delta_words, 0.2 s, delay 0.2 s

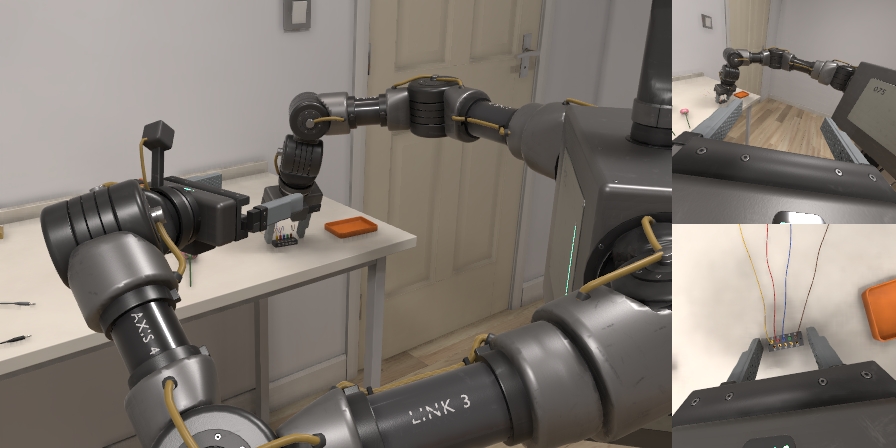R -94 585 1476, -18 91 36, 89 0 45, 62. L -93 286 850, 54 7 84, 84 2 -54, 110. Camera 608, 1 35 93, 100 -2 0

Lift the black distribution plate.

R down 6 tipaway 0 close 24 L right 0
